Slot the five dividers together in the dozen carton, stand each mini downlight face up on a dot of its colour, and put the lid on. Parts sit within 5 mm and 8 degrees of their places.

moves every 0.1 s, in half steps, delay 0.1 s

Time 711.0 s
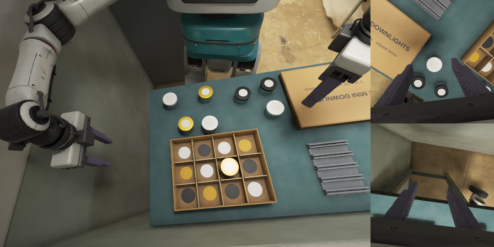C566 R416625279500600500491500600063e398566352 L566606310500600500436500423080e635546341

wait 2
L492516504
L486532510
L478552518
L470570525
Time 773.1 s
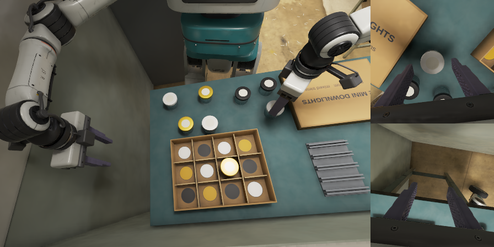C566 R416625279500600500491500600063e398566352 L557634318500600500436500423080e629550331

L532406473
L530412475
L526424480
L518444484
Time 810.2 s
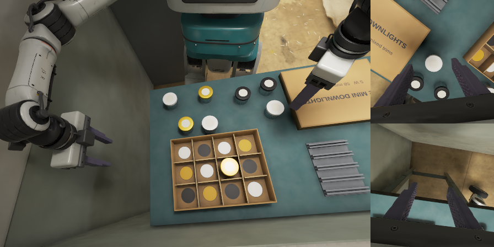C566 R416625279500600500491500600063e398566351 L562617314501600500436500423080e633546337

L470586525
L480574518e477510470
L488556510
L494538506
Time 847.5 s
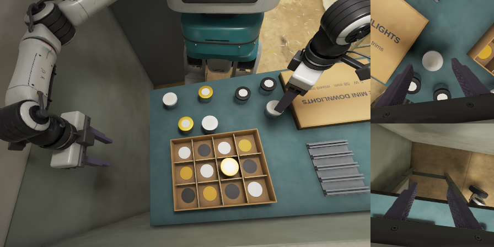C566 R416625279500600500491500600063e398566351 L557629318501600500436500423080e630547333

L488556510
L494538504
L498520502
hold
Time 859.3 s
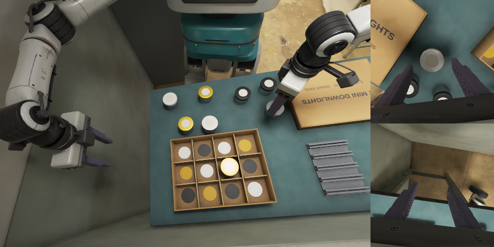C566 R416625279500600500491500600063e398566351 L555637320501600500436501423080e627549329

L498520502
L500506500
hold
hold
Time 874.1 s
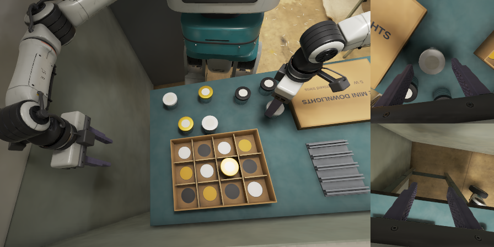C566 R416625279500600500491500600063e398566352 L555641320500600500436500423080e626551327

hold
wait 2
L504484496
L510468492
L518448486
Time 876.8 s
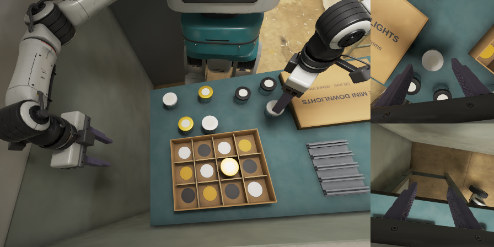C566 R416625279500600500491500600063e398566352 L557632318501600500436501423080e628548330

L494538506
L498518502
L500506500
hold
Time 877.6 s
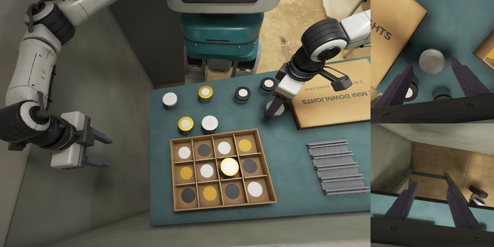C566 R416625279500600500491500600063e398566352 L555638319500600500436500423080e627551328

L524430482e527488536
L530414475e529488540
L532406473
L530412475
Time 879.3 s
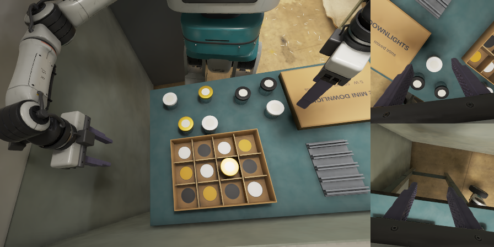C566 R416625279500600500491500600063e398566352 L564611312500600500436500423080e634546339

L466584529e482504472
L464590529e475508462
L470586525e475512462
L478574518e475514466
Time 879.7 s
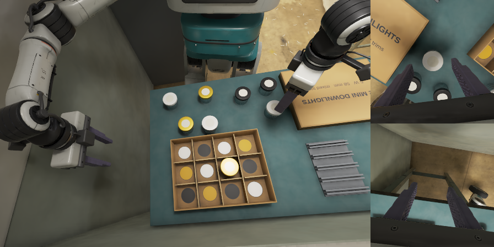C566 R416625279500600500491500600063e398566351 L557629318501600500436501423080e630547333

L488556510
L494538504
L498520502e504516496
L500506500
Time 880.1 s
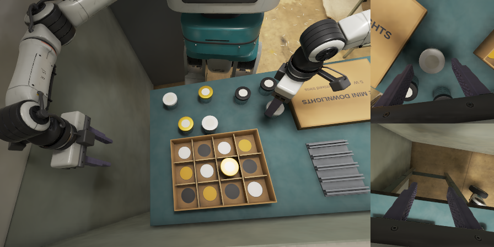C566 R416625279500600500491500600063e398566351 L555641320501600500436500423080e626550327

hold
hold
L504484496
L510466490
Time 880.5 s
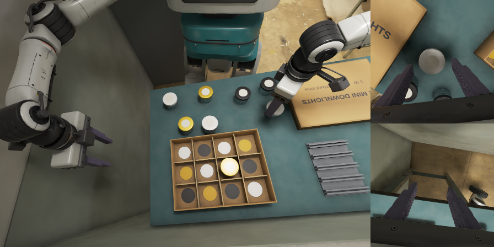C566 R416625279500600500491500600063e398566352 L555640320500600500436500423080e626551327

L518446484
L524430482
L530414477
L532406473
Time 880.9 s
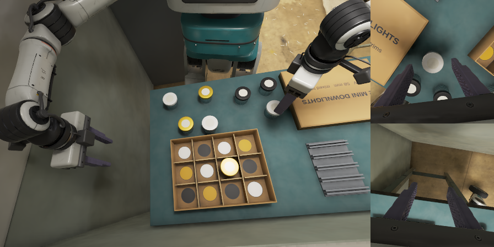C566 R416625279500600500491500600063e398566352 L559627316500600500436500423080e631550333

L530412475e514484528
L526426480e508484520
L520446484e504488512
L512464490
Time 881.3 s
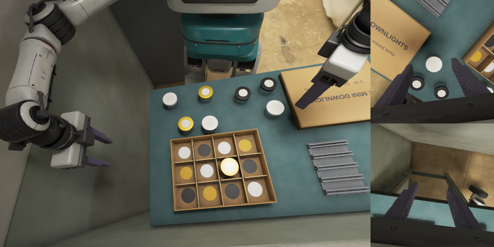C566 R416625279500600500491500600063e398566352 L565609311500600500436500423080e635547340

L506482496
L502494498
hold
hold
L494516504
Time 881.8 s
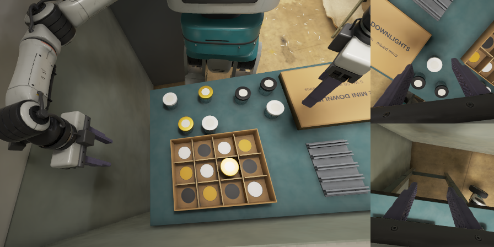C566 R416625279500600500491500600063e398566352 L566606310500600500436500423080e635546340

L486534510
L476554518
L470570525
L466584529
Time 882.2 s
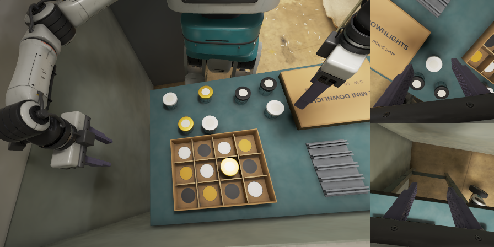C566 R416625279500600500491500600063e398566351 L563613313501600500436500423080e634547338

L466592529e477506466
L470586525500500502500e475506466
L478574518
L488556510
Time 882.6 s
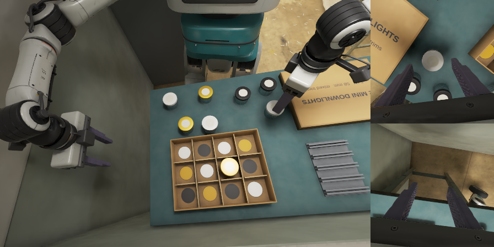C566 R416625279500600500491500600063e398566351 L557632318501600500436501423080e629548331

L494540504
L498520500
hold
hold
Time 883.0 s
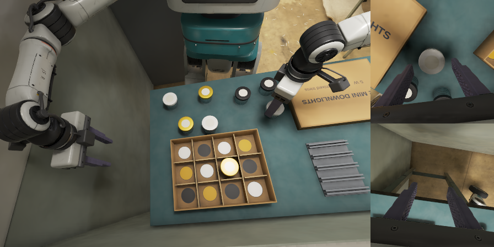C566 R416625279500600500491500600063e398566351 L555641320500600500436500423080e626551327

hold
L504484496
L510466492
L518446486
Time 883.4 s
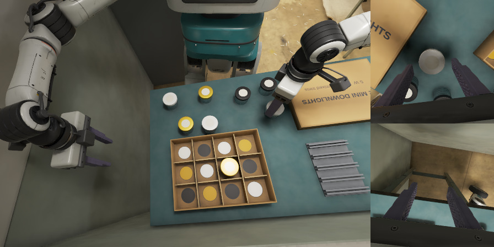C566 R416625279500600500491500600063e398566352 L555640319500600500436500423080e627551328

L524430480
L530414475e523482538
L532406473
L530412475
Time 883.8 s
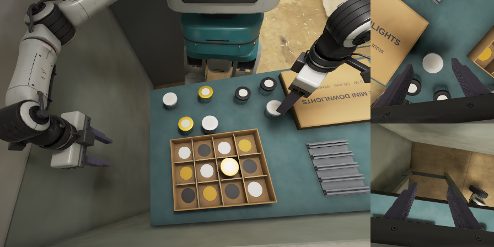C566 R416625279500600500491500600063e398566352 L560625315500600500436500423080e632549335

L526426480
L518446484
L512464490
L506482496
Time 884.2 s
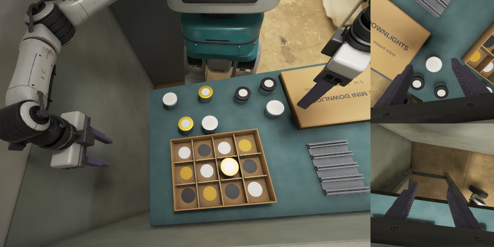C566 R416625279500600500491500600063e398566352 L566608311499600500436500423080e635547340

hold
hold
L494516504
L486534510
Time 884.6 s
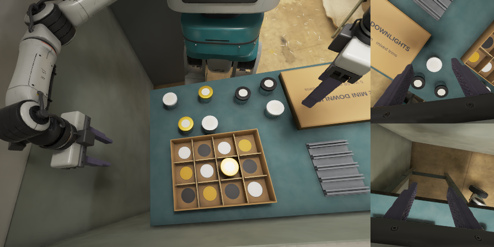C566 R416625279500600500491500600063e398566352 L566606310500600500436500423080e635547340

L478554518e492500488
L470570525e488498482
L466584529
L465592531
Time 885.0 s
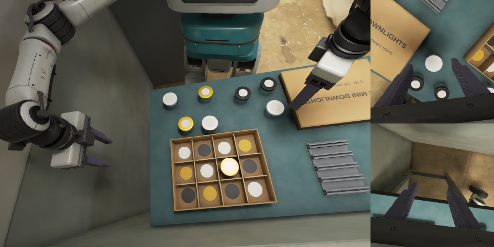C566 R416625279500600500491500600063e398566351 L562617314500600500436500423080e633547337

L470586525
L478572516
L488556510
L494538506e492506488
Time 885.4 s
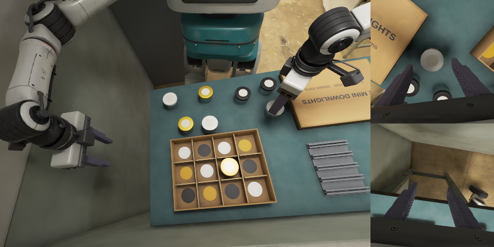C566 R416625279500600500491500600063e398566351 L555635319501600500436500423080e627550329

L498520502
hold
hold
hold
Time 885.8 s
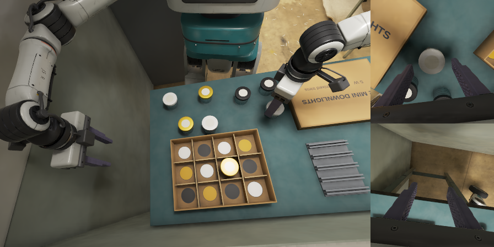C566 R416625279500600500491500600063e398566351 L555641320500600500436500423080e626551327

hold
L506484496
L512466490
L518448486
L524430482
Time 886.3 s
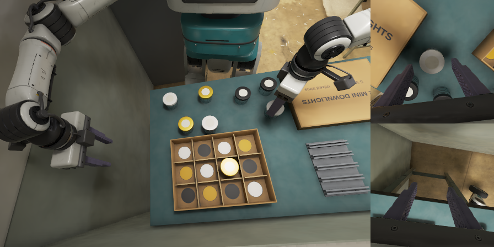C566 R416625279500600500491500600063e398566351 L556637319500600500436500423080e628550329

L528414476
L532406473
L530412475e512482528
L526424480
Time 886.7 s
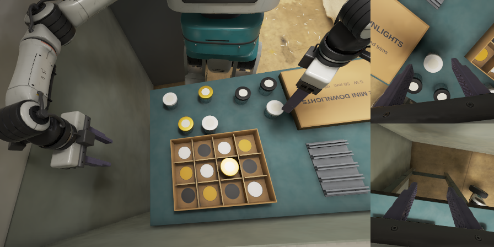C566 R416625279500600500491500600063e398566352 L562619314499600500436499423080e634549337

L520444484
L512464488
L506484494
hold
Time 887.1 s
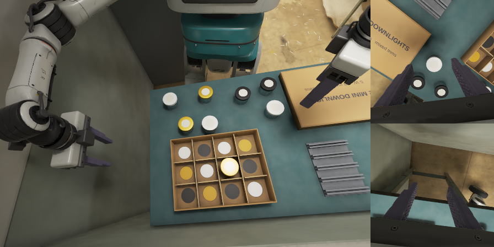C566 R416625279500600500491500600063e398566352 L566606310499600500436500423080e635546340

L500500500
hold
L498502502
L494514506
L486532510
L478554516
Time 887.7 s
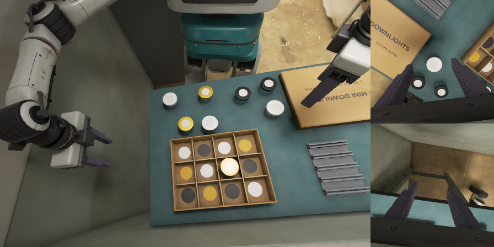C566 R416625279500600500491500600063e398566351 L566607311500600500436500423080e635546340

L470570525
L466584529e482502472
L466592529e473502464
L470586525
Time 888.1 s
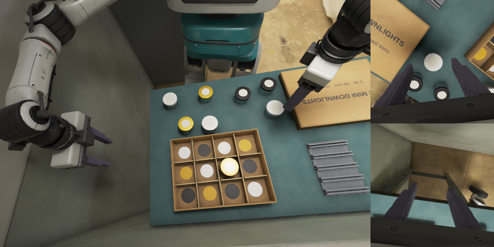C566 R416625279500600500491500600063e398566351 L560622316500600500436500423080e632547335

L478574518
L488556510
L496538506
L498520502
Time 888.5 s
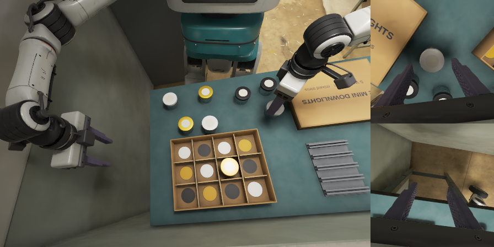C566 R416625279500600500491500600063e398566351 L555638320500600500436500423080e627550328

hold
hold
hold
hold
L506484496
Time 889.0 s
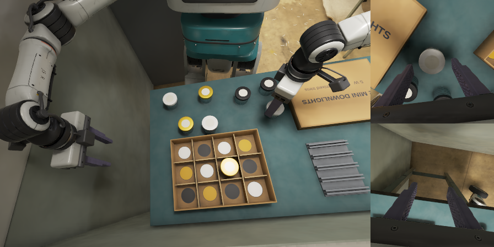C566 R416625279500600500491500600063e398566352 L555641320500600500436500423080e626551327

L512466490
L518446484
L522430480e523482534
L528414478
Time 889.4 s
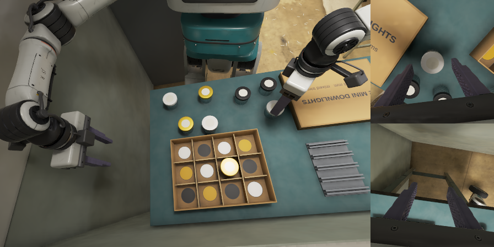C566 R416625279500600500491500600063e398566352 L558632317500600500436500423080e630550331

L532406473
L530414475
L526426480
L520444486
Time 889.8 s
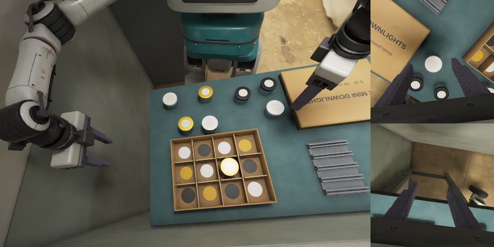C566 R416625279500600500491500600063e398566352 L564613312499600500436499423080e634548339

L512464490
L506482494
hold
hold
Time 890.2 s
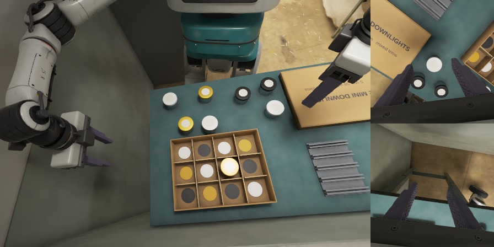C566 R416625279500600500491500600063e398566352 L566606310500600500436500423080e635547340

hold
L494516506e494494498
L486534512
L478552518
L470570525
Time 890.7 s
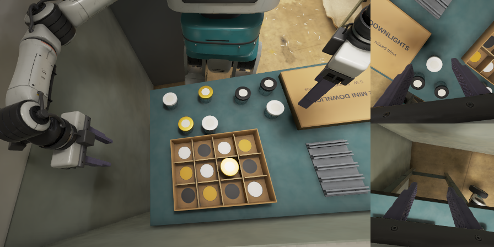C566 R416625279500600500491500600063e398566352 L565609311500600500436500423080e634546340

L466586527
L464592529e473504462
L470586525
L480574518
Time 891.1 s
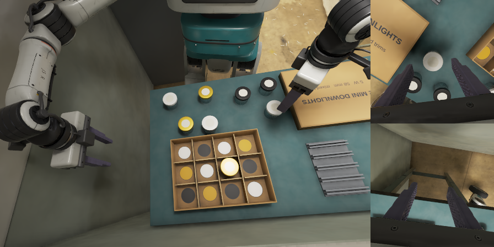C566 R416625279500600500491500600063e398566351 L558627317501600500436500423080e630547333

L488556510
L494538504
L498520502
hold
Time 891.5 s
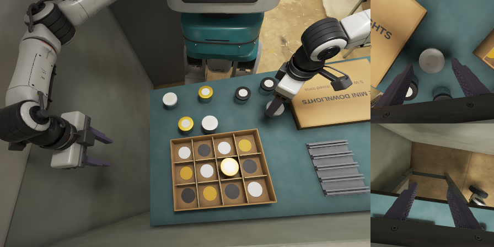C566 R416625279500600500491500600063e398566351 L555640320500600500436500423080e626550327

hold
hold
hold
L506484494
L512466490
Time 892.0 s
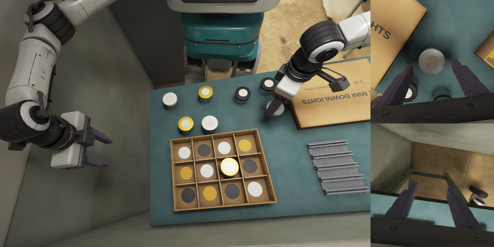C566 R416625279500600500491500600063e398566352 L555641320500600500436500423080e626551327

L518446486
L524430482e523482536
L528416476
L532406473
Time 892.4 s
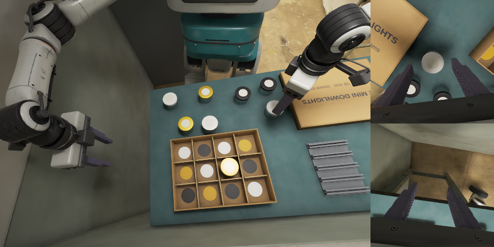C566 R416625279500600500491500600063e398566352 L559630317500600500436500423080e631549333

L530412475
L526426480
L518444486
L512462490
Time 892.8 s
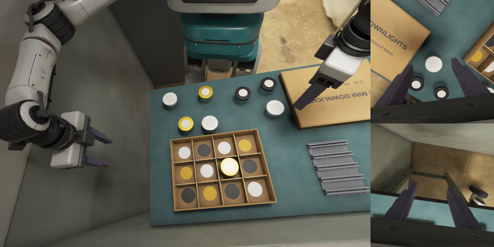C566 R416625279500600500491500600063e398566352 L565611312499600500436500423080e635547340

L506482494
hold
hold
hold
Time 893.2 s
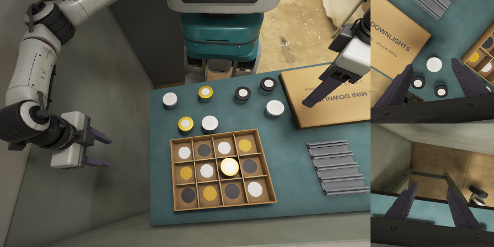C566 R416625279500600500491500600063e398566352 L566606310500600500436500423080e635546340

L494516506
L486534512e496496496
L478554518
L470570525
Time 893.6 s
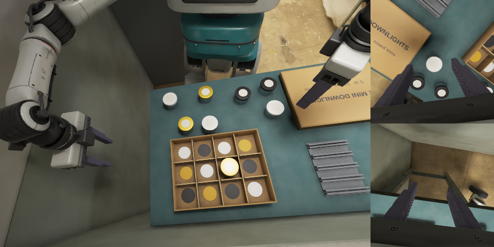C566 R416625279500600500491500600063e398566352 L564611312500600500436500423080e634546340

L466586529
L466592529
L472586524e473508464
L478574516
